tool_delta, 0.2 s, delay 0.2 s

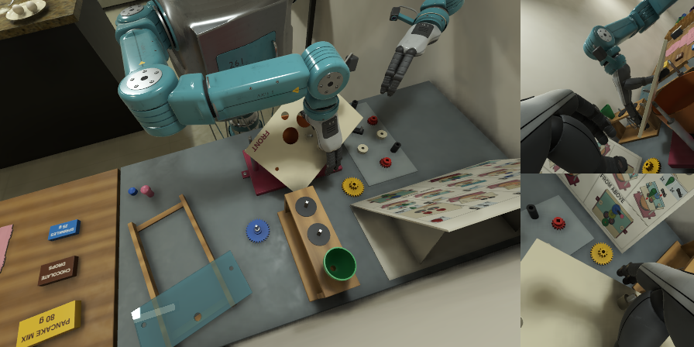R 101 474 366, -18 83 53, 40 55 -73, 96, tips 7 -35 107, 25 134 107, 4 138 115. L 270 400 448, -28 86 -42, 48 50 72, 27, tips 15 -26 124, 21 -68 125, 4 -68 125. Base. Camera 603, -7 87 49, 100 8 0

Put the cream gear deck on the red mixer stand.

R507498499500502490500t500499499i500500500m500500500 L500500500t500500500i500500500m499501500 B500500500
